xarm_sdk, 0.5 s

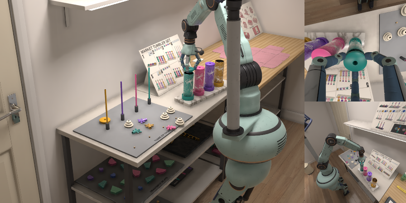R 430 -254 211, -1 0 -100, 64 76 -1, 50, tips 0 -33 146, 29 17 146, -29 16 146. Base. Camera -680 1596 1057, 53 -72 -44, -80 -59 0
arm.set_servo_cartesian([430.4, -254.1, 210.9, -179.5, -0.6, 139.9])
arm.set_gripper_position(302)
arm.move_thumb(0.0, -33.2, 145.7)
arm.move_index(28.6, 16.8, 145.6)
arm.move_middle(-28.9, 16.3, 145.9)
base.move(0.0, 0.0, 0.0)

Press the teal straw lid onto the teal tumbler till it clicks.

arm.set_servo_cartesian([430.3, -254.2, 182.6, -179.5, -0.5, 139.8])
arm.set_gripper_position(212)
arm.move_thumb(0.0, -9.3, 136.1)
arm.move_index(0.5, 0.1, 130.9)
arm.move_middle(0.5, -1.1, 130.1)
